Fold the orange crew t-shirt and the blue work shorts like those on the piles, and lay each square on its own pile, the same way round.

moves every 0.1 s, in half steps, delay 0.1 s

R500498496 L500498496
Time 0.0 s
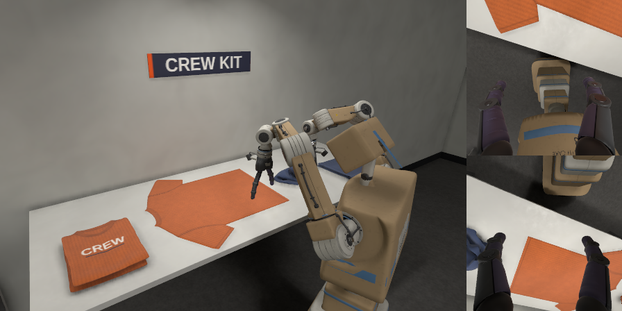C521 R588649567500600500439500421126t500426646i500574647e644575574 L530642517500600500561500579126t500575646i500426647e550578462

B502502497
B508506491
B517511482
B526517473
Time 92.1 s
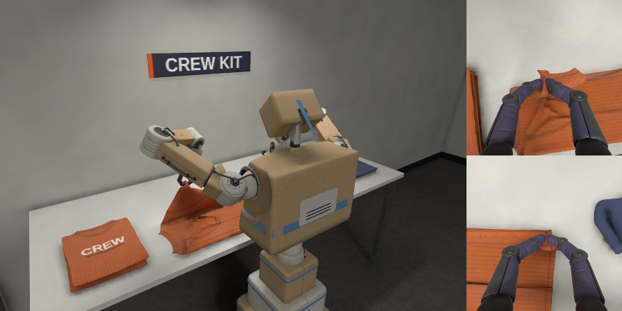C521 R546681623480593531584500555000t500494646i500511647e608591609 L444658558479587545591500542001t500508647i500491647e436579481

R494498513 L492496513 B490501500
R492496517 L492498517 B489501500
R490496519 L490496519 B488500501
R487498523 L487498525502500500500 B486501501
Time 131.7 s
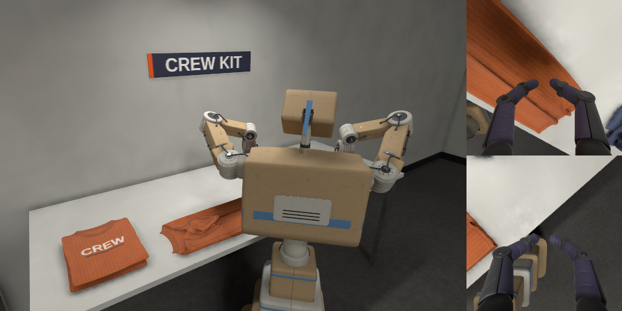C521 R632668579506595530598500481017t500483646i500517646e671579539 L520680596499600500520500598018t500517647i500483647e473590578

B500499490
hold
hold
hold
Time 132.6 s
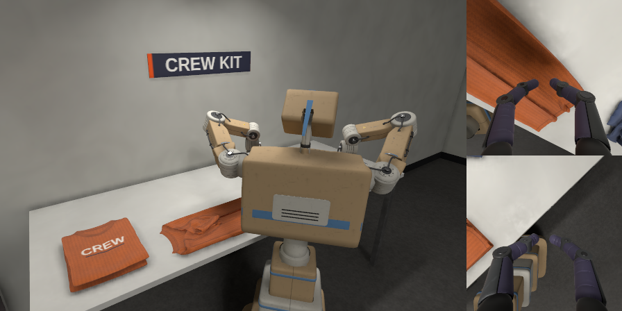C521 R634668577507595530598500478017t500483646i500517646e673579536 L523680597500600500523500597018t500517647i500483647e476590582

R491498495497524508500 L508498501502506500500
R489498495497530510500 L510496501502508502500
R489498495497534510500t500499500 L512498501502510502500
R489500495497534512500 L512498501502510502500
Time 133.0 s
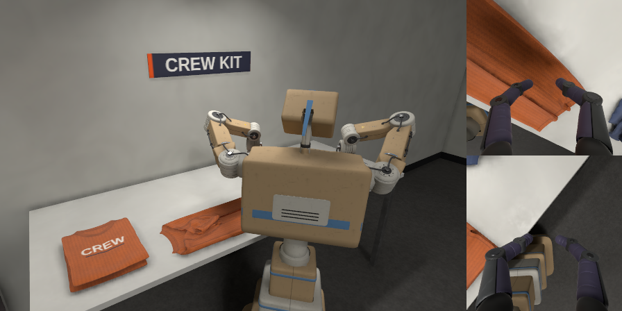C521 R633668577506596528593504463038t500472646i500527646e672579537 L525680598499600501526499596039t500528647i500473647e478590582

R484500496497534512500 L512498501502510500500
R484500496497534510500 L512498501502510500500
R482500496497534510500 L512498503502508500500
R482502496497534510500 L512498503500508502500
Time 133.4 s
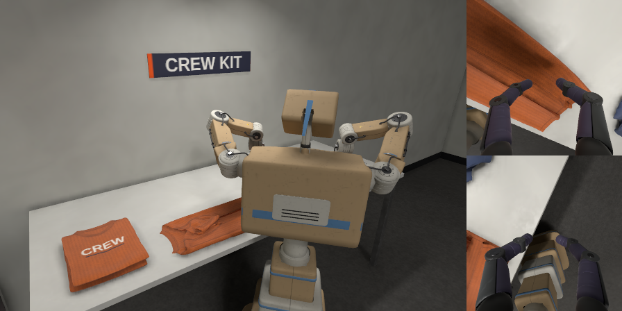C521 R630668576505597524581510442039t500472646i500528646e670580538 L527680599498600502533499594040t500528647i500472647e481590583

R480502496497534512500 L514498504500510502500
R480502496497532512500 L514500504502510502500
R480502496499534512500 L514500504502510500500
R478504495499534510500 L514500504502510500500
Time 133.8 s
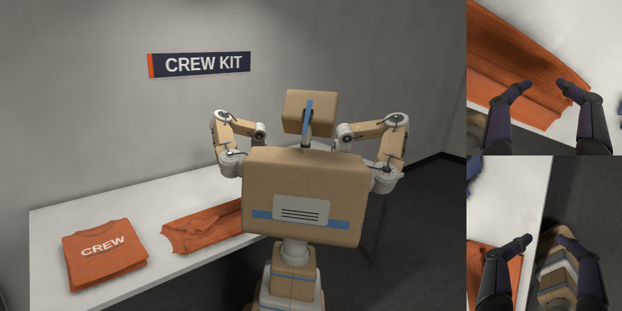C521 R626669576503598520564514424039t500472646i500528646e669581540 L530681600497600502539499592040t500528647i500472647e485589584

R476504497497534510500e487504511 L515498506502508500500
R476504497497532512500 L515498506502508502500
R478504497497532512500 L515500506502510502500
R476506495497534512500 L515500506502510500500
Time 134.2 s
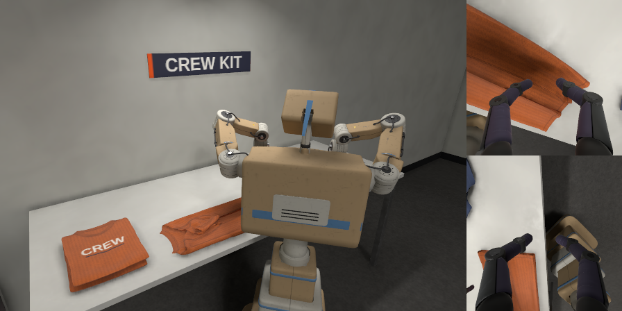C521 R621670575501598518543516411039t500472646i500528646e666582542 L533681602497600504545498589040t500528647i500472647e488589584

R474506495497534512500 L515500506502510500500
R472506497497534512500 L515500506504508500500
R474504497497534510500 L515500506504508502500
R474506497497534510500 L515500506502510502500
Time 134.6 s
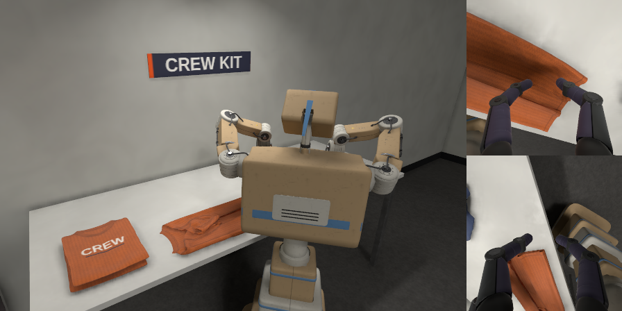C521 R616672575497599516519516403039t500472646i500528646e665585544 L536682603496600505551498586040t500528647i500472647e492590585

R474506497497534512500 L515500506502510500500
R472506497497532512500 L515500506502510500500
R472506497497532510500 L517500506502508500500
R472508497499534510500 L517500506502510502500
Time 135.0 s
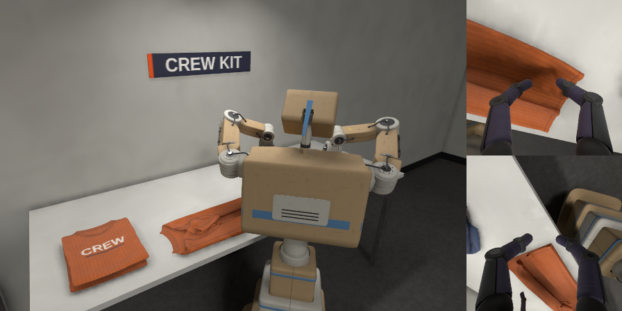C521 R611674575493599514494514401039t500472646i500528646e663588547 L539682605496600507557497582040t500528647i500472647e496590585

R470510496497536508500 L517502508502512502500
R468510496496534504500 L517502508502514502500
R466510498494534501500 L517504508502516502500
R464514500494534501500e458508517 L519504508502516502500
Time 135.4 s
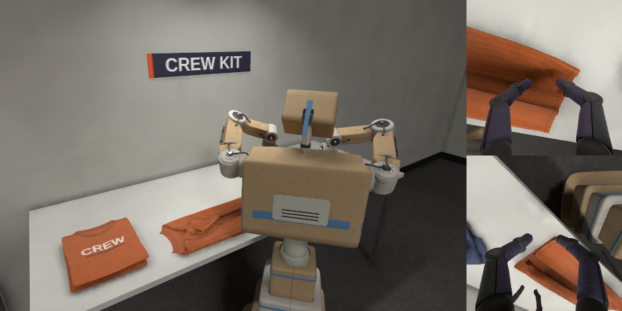C521 R605676575492599514470511405039t500472646i500528646e658590549 L543683607495600508563497577040t500528647i500472647e501590585

R464516500494536501500e454502515 L519506508502516502500
R462518500496534502500e450498512 L519506510502516502500
R460520499496536502500e450506512 L521506511502516502500
R458520501494536501500 L523508511502516502500
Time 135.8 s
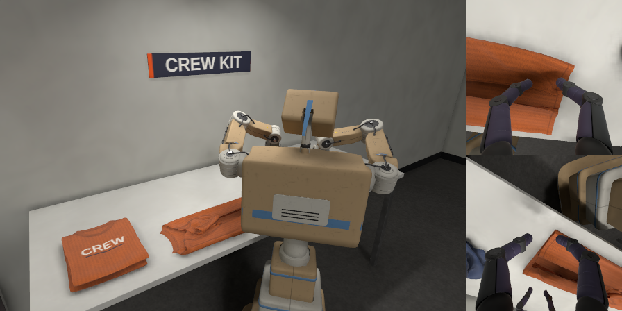C521 R597680575494599511447506415039t500472646i500528646e649591553 L547685610494599509572498570040t500528647i500472647e506591585

R458522501494534501500 L523508511502514502500
R458522501496532502500 L521508511502514502500
R460522501496532502500 L519508508502514502500
R464518500496530502500 L517508508502514502500
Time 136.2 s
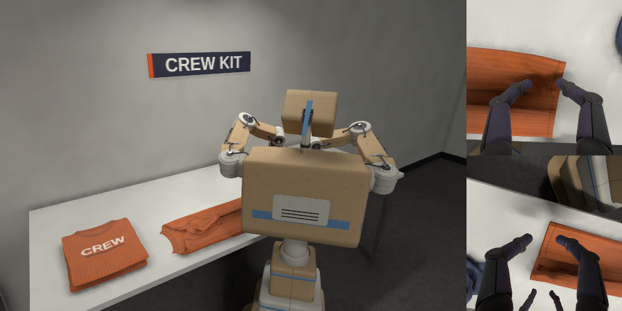C521 R588685576496600508428503431039t500472646i500528646e638595555 L551687613493599510579499562040t500528647i500472647e512593584

R472514499498522502500 L515506506502510502500
R480510500498516502500 L512504503502508502500
R490504499 L506500501
hold
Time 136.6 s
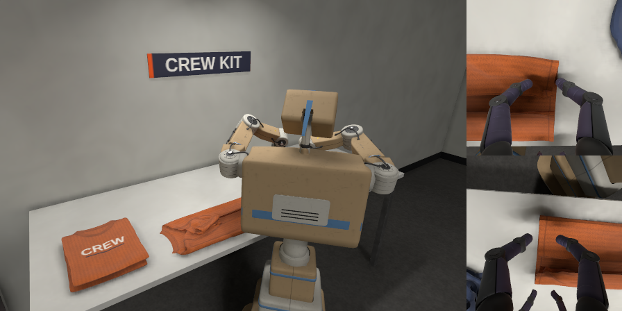C521 R582688576496600506417500444039t500472646i500528646e632599556 L554689614492599511583500555040t500528647i500472647e517595584

hold
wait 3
R502498496
hold
hold
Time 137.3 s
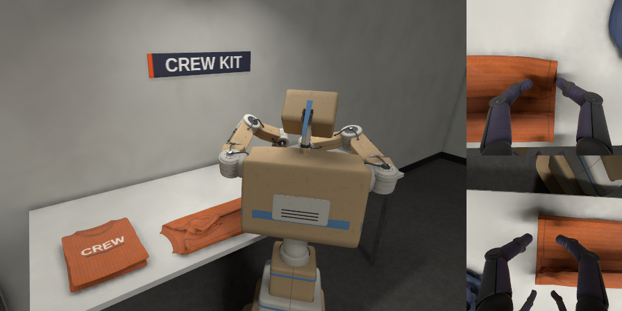C521 R582689576496600506417500445039t500472646i500528646e632599556 L555689615492599512584500555040t500528647i500472647e517595583

hold
R500504498 L500504498
R500512498500500502500 L502510500
R498520498 L502518502498500502500
R498524496498502504500 L502524502
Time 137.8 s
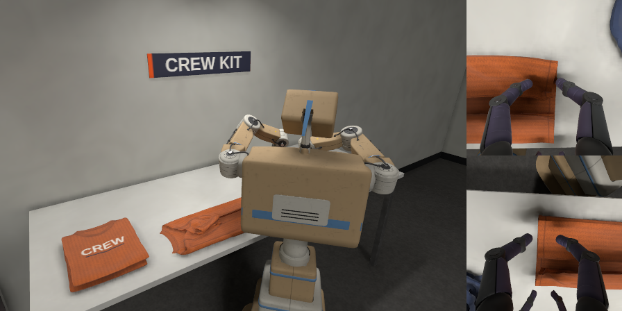C521 R582690576496600505417499445039t500472646i500528646e632600556 L555690615492599512584500555040t500528647i500472647e518596584

R498526496 L502528502498500504500
R500526498500500504500 L502526502
R498524498 L504524502500500504500
R498522498498500502500 L502522502500500502500
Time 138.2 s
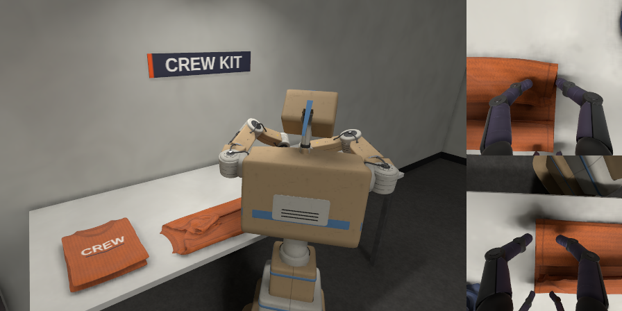C521 R581696576494600504416497445039t500472646i500528646e632605557 L555696616490599510583503555040t500528647i500472647e521600584

R498516496498500502500 L502516502500500502500
R498510496 L500510502
R500504498 L500504498e504518502
L498500496500500500500
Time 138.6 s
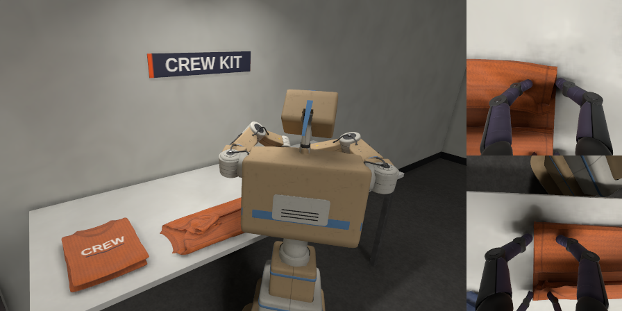C521 R581700576492600503416495445039t500472646i500528646e632608557 L556700617488599509583505555040t500528647i500472647e524604583

R500498498
hold
hold
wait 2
L500496496
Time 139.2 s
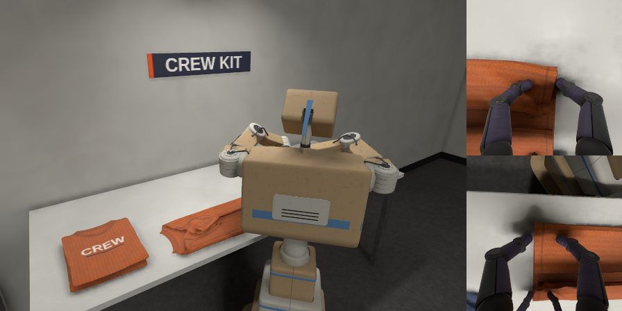C521 R581700576492600503416495445039t500472646i500528646e632608557 L556700617488599509583505555040t500528647i500472647e523605583

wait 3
L500498498
R500500498 L500500498
R500502498 L498502498
R500504498 L498504498
R500504498 L498504498
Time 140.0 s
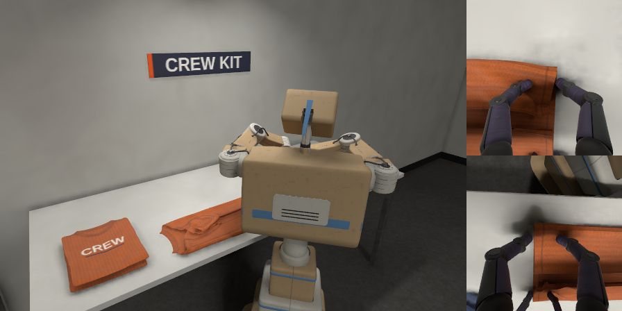C521 R581701576492600503416495445039t500472646i500528646e632608557 L556701617488599509584505555040t500528647i500472647e524606583

L498504498
R500502498
Lt500501500
Ri500501501 Li500501500
hold
Rt500499500 Lt500501500
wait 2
Rt500500501i500500501 Lt500499500i500501500
R498502496t500504501i500496501 Lt500496500i500505500
Rt500504500 L496502496
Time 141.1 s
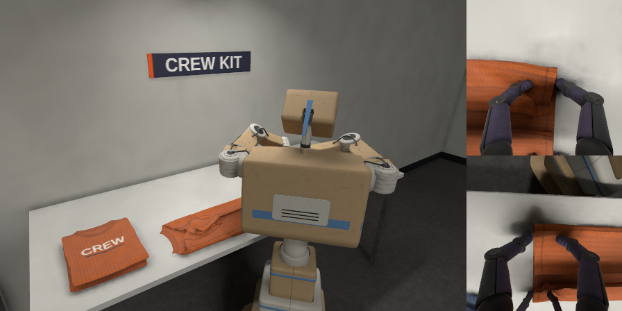C521 R581701576492600503417495445039t500472646i500527646e632609558 L556701617488599509583505555040t500528646i500472646e524606583

R495504495t500506500i500495500 L493502493t500495500
R495504493t500506500i500495500 L493502493t500496500i500504500
R495502493t500505500i500495500 L493502493t500496500i500504500
R497502494t500505500i500496500 Lt500496500i500504500
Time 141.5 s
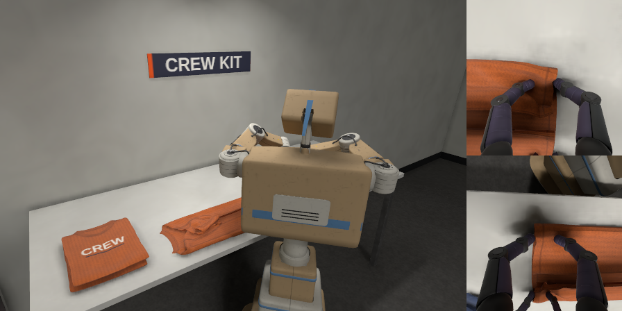C521 R580701575492600503417495445030t500477646i500523646e632609558 L555701616488599509583505555031t500524646i500476646e523606584

R496502496t500506500i500496501 L495502493t500496500
R497502494t500506500i500496501 L493502493t500496500i500503501
R495502493t500506500 L493502493t500496500i500503501
Rt500506499i500495500 L493502493t500496500i500503501
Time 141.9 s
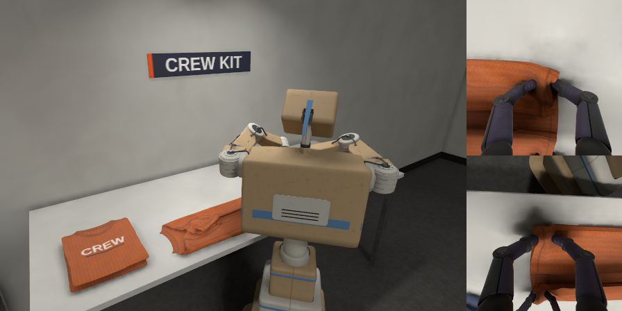C521 R579701575492600503416495445020t500483647i500519646e631609558 L554701616488599509584505555022t500519646i500480646e521605584

R496502496t500506499i500495500 L495502493t500496500i500503501
R497502494t500506499 L495502493t500496500i500503501
Rt500505500i500496501 Lt500495500i500503501
R498502496t500505500i500496501 L496502496t500495500i500503501
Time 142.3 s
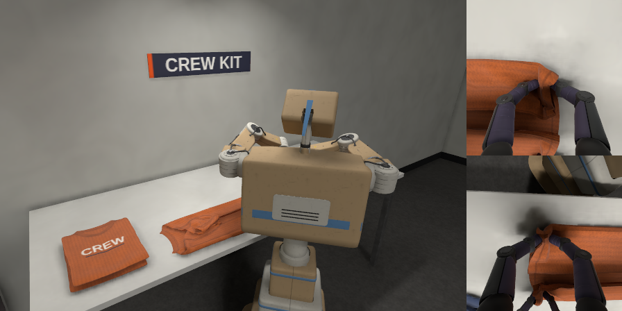C521 R578701574492600503417495445009t500489646i500515646e630609557 L553701615488599509583505555014t500515646i500485646e520605585

Rt500505500 Lt500495500i500503501
R502504498t500506499i500498500 Lt500495500i500504501
R502504498t500507499i500501500 L500502498t500495500
Rt500503498i500498499 Lt500494500i500499501
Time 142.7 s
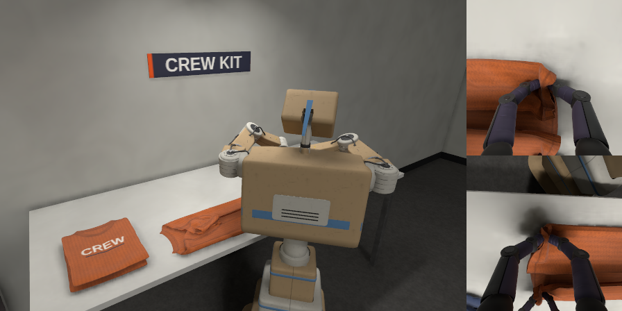C521 R578701574492600503417495445004t500492647i500513647e630609557 L552701615488599509583505555006t500510646i500488646e520605585

Rt500513493i500481492 Lt500494499i500499500
Rt500522486i500467482 Lt500493499
Rt500528482i500460475 Lt500497498i500503499
Lt500487493i500519492
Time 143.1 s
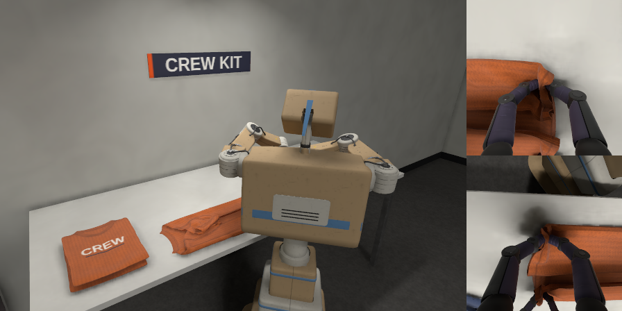C521 R578701574492600503417495445001t500495646i500512645e630609557 L553701615488599509583505555003t500506646i500487646e520605585

Lt500477486i500533482
Lt500472481i500540474
Lt500472482i500539475
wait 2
R502490498 L498490498
R502478498502500500500 L498478496
R500462496 L498462496
R500450496502500500500 L498450496
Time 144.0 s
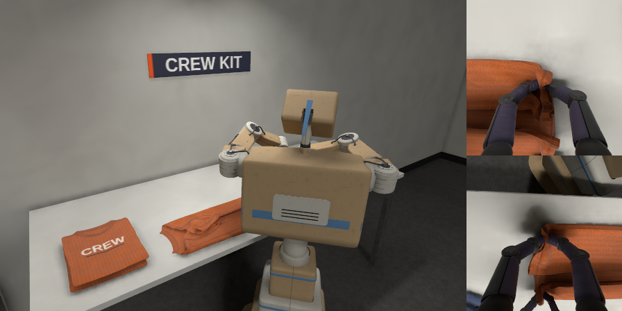C521 R578699574492600503417495445000t500495646i500512645e630608557 L552700615488599509584505555001t500505646i500488645e519604585

R500448496502500498500 L498446496500500498500
R500446498 L500446498
R500448498504500500500 L498448498502500500500
R500446498e507456491 L498446498
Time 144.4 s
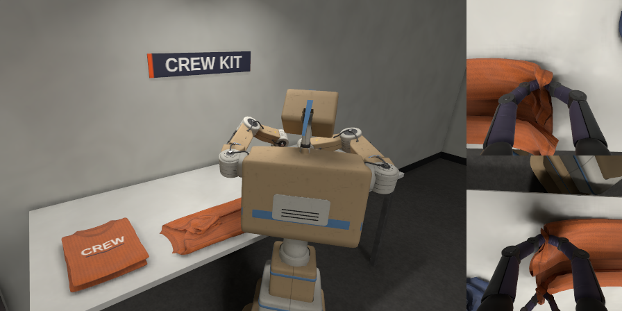C521 R578689574493600505417497445000t500495646i500512645e631601557 L552690615490599509584504555001t500505646i500488645e517597584

R500446496506500501500e501450488 L498448496502498500500
R498446496506500501500e504450486 L497446494504498500500
R497448494504500502500 L496446496504500500500e497462488
R499448494504500502500 L495446495e502456482
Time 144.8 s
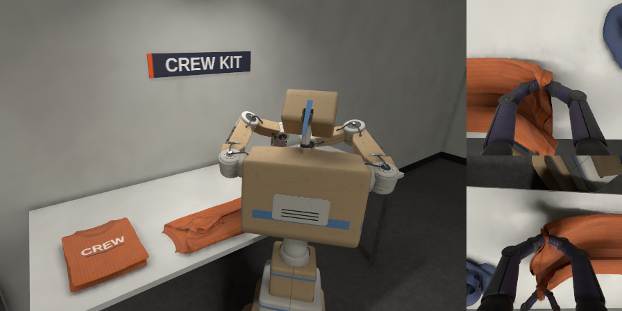C521 R578679574492599509417498445000t500495646i500512645e632592554 L552679615489599511583502555001t500505646i500488645e515590583

R498446496 L496446496502500500500
R496446496504502500500e502462484 L497446494504500500500
R495446495506502501500e498454480 L495448493e500466482
R495446493506500501500e501456478 L495446495502500502500e503462478
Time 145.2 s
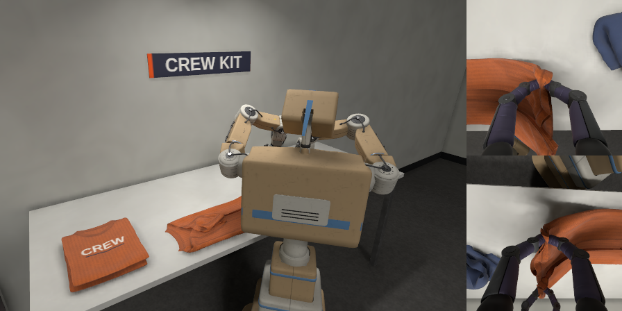C521 R577668573490599512416498445000t500495646i500512645e634584552 L551669614489598514584501555001t500505646i500488645e514582579

R495448491504500502500e504466482 L495448493502500502500e502466480
R495448493504500502500 L495446493504500500500e498470482
R495452493504500500500 L495452495e498476484
R495458493504500500500 L495458495502500500500
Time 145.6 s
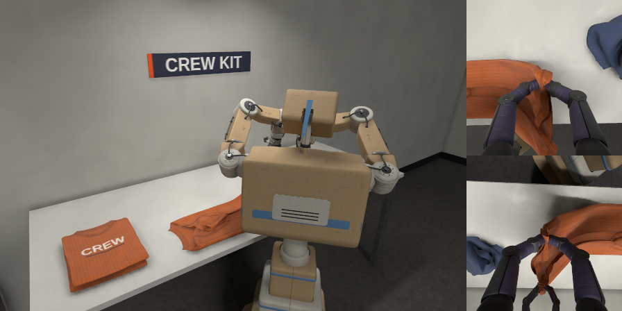C521 R576658572489598515416499446000t500495646i500512645e634576547 L550658614489598516584501555001t500505646i500488645e513574575

R496466496 L495464495
R498476496 L496474496
R498484496 Le507490493
R500492498502500500500 L500494496
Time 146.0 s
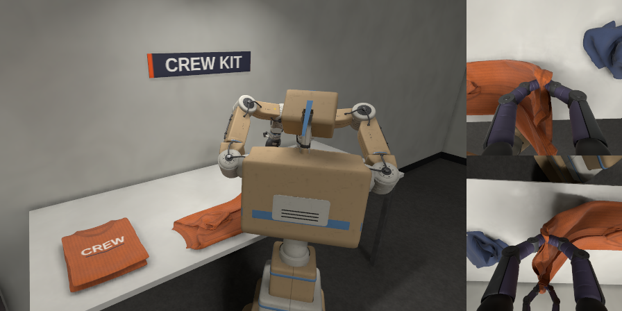C521 R575651572489598517416500446000t500495646i500512645e634572545 L549651613489598517584500555001t500505646i500488645e512570572

hold
hold
R500498496
hold
hold
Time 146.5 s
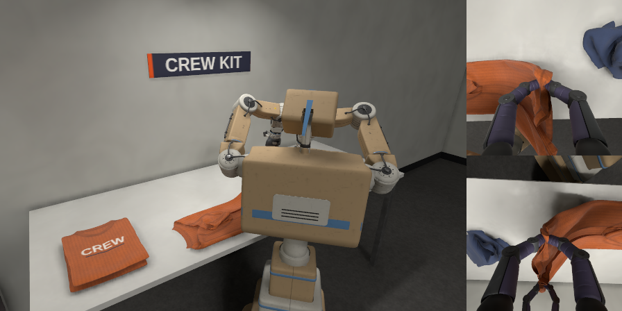C521 R575650572489598518416500445000t500495646i500512645e634572545 L549651613489598517584500555001t500505646i500488645e512569572

hold
hold
L500496498502500500500
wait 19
R502498498 L502498498
R506498501 L506498501 B498502500
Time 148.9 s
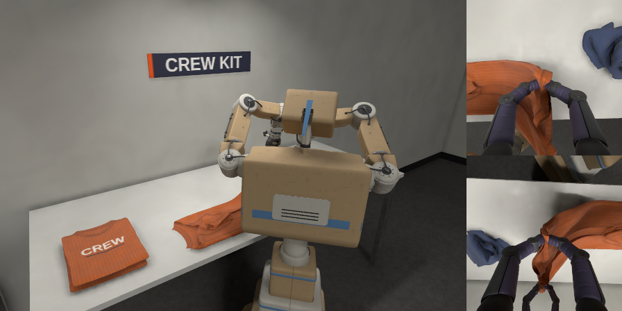C521 R575650572489598518416500445000t500495646i500512645e634572545 L549651613489598517584500555001t500505646i500488645e512569572

R512498503 L512498503 B496504500
R517496506 L518496504 B494507501
R521496509 L521498507 B493509502
R523498509 L523498509 B491510502
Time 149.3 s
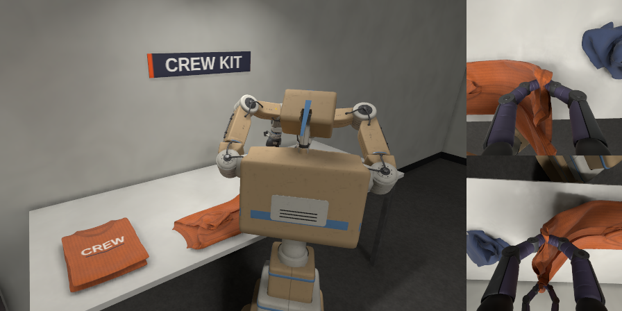C521 R575650572489598518416500445000t500495646i500512645e634572544 L549651613488598517583500555001t500505646i500488645e513569570

R527498511500502500500 L527498513 B490511502
R527498509 L529496511 B490511502
R529498511 L529498511502502500500 B490511502
R525498509 L525498509 B491509501
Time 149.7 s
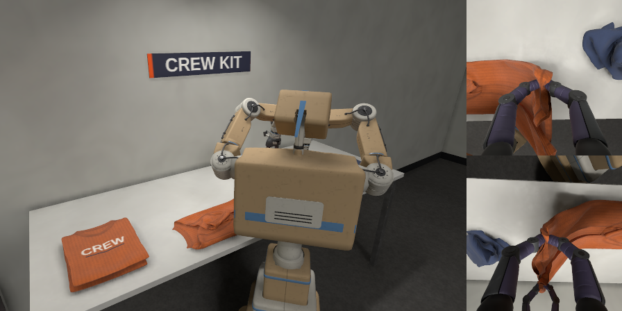C521 R575650572489598518416500446000t500495646i500512645e633573542 L549651613488598517583500556001t500505646i500488645e515572566

R521496507 L519498508 B492508501
R516498504 L515498506 B494507501
R508498503 L510498501 B496504501
R504498500
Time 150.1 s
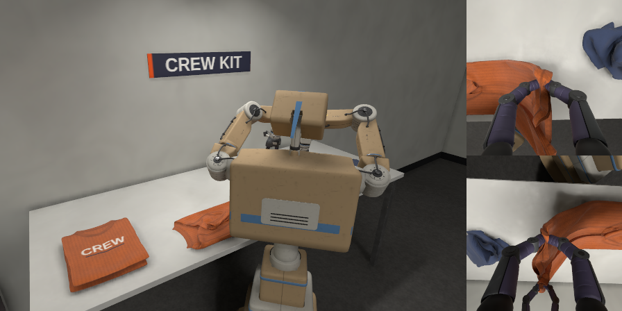C521 R575651571489598517416500445000t500495646i500512645e632573539 L549651613488598517583500555001t500505646i500488645e517574563

hold
hold
hold
hold
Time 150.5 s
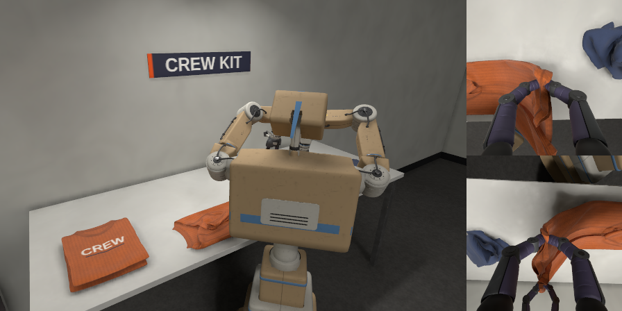C521 R575651571489598517416500445000t500495646i500512645e632573539 L549651613488598518583500555001t500505646i500488645e517575562

hold
hold
B498502500
B493507500
B486514500
